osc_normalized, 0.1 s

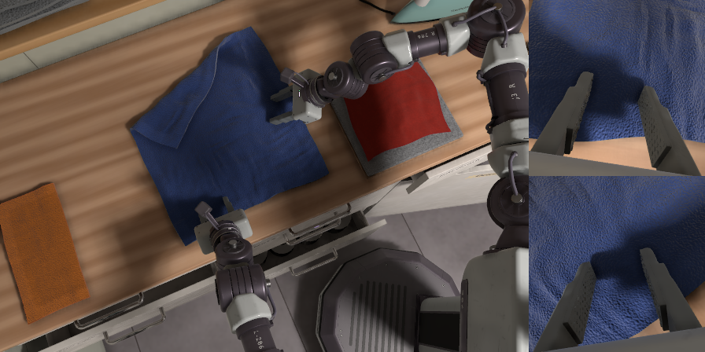R 515 -459 11, 65 6 -76, 9 -100 0, 49. L 622 -205 12, 35 -59 -73, -87 -50 -1, 50. Camera 479 5 1097, 3 -26 -96, -99 -13 0

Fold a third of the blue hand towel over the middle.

[-0.049, 0.017, -0.013, 0.000, 0.000, 0.000, 0.04, -0.049, 0.007, -0.006, 0.000, 0.000, 0.000, 0.03]
